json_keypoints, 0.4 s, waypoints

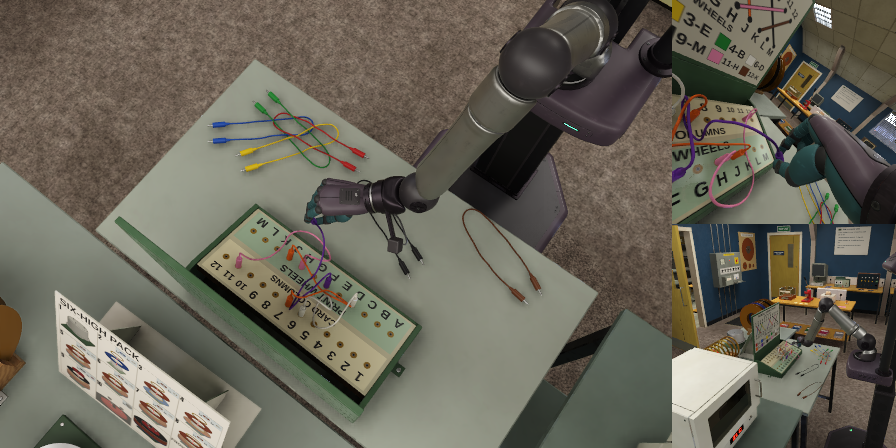R 604 -223 978, 30 -40 -87, 49 -72 50, 1, tips 16 35 124, 18 57 126, 6 45 63, -10 43 56, -22 42 51. Base. Camera 910 75 2192, -25 -20 -95, -61 80 -1
{"arm": {"points": [567.7, -175.4, 1082.2, 599.1, -215.5, 973.0, 609.3, -230.5, 983.5], "thumb": [16.5, 35.5, 123.6], "index": [18.2, 57.4, 125.7], "middle": [6.5, 45.4, 62.6], "ring": [-10.1, 43.4, 55.6], "little": [-21.9, 41.7, 50.5]}, "base": [0.0, 0.0, 0.000]}

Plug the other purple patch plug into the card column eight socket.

{"arm": {"points": [573.3, -214.9, 1080.5, 650.2, -202.8, 988.6, 662.0, -215.2, 999.0], "thumb": [19.5, 52.6, 117.5], "index": [18.8, 40.1, 118.3], "middle": [6.5, 45.4, 62.5], "ring": [-10.2, 43.6, 55.4], "little": [-21.5, 41.7, 50.5]}, "base": [0.0, -0.1, 0.000]}
